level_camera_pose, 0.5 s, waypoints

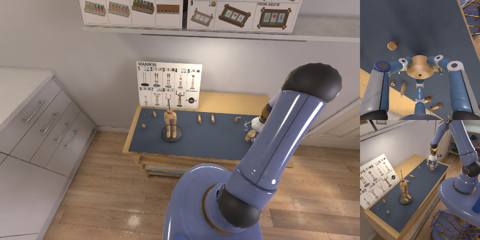R 416 717 395, 0 100 0, -96 0 -28, 38, tips 0 -27 146, 23 11 145, -25 14 147. Base. Camera 790, 0 82 57, 100 0 0
R604679349500600500404500472038t500500500i500500500m500500500 B500500500

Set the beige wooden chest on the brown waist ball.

R587661350500600500401500484024t500509497i487496496m516491493
